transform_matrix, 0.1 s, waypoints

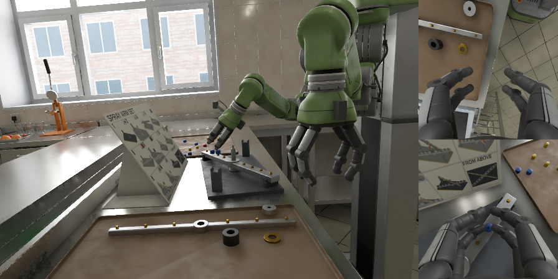R 555 73 100, 57 -21 -79, -34 -94 0, 7, tips 18 -12 146, 18 11 146, -18 13 146, -18 -13 147. L 345 610 149, 0 0 -100, -98 -18 0, 55, tips 19 36 146, 18 -35 146, -18 -36 146, -18 35 146. Base. Camera 533 1102 327, 4 -98 -20, -100 -3 -7
right matrix: 0.748 -0.339 0.571 0.555 -0.270 -0.941 -0.206 0.073 0.607 0.000 -0.795 0.100; gripper: 0.007; thumb: 0.018 -0.012 0.146; index: 0.018 0.011 0.146; middle: -0.018 0.013 0.146; ring: -0.018 -0.013 0.147
left matrix: 0.179 -0.984 -0.001 0.345 -0.984 -0.179 -0.002 0.610 0.002 0.001 -1.000 0.149; gripper: 0.055; thumb: 0.019 0.036 0.146; index: 0.018 -0.035 0.146; middle: -0.018 -0.036 0.146; ring: -0.018 0.035 0.146
base: 0.000 0.000 0.000

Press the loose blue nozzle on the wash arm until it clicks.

right matrix: 0.749 -0.346 0.566 0.555 -0.274 -0.938 -0.212 0.073 0.604 0.004 -0.797 0.098; gripper: 0.000; thumb: 0.018 -0.006 0.144; index: 0.018 0.003 0.143; middle: -0.018 0.007 0.143; ring: -0.018 -0.005 0.144
left matrix: 0.179 -0.984 -0.001 0.345 -0.984 -0.179 -0.001 0.610 0.001 0.001 -1.000 0.148; thumb: 0.019 0.035 0.146; ring: -0.018 0.036 0.146
